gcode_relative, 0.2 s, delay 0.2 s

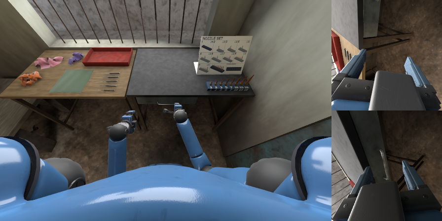R 554 -81 837, 70 2 -72, -72 -1 -70, 72. L 423 209 917, 66 0 -75, -75 0 -66, 94. Base. Head 0 58. Camera 99 0 1547, 53 0 -85, 0 -100 0

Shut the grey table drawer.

T1 G91 G1 X-20.0 Y-17.8 Z12.6 A0.1 B0.3 C-0.2 S94.0
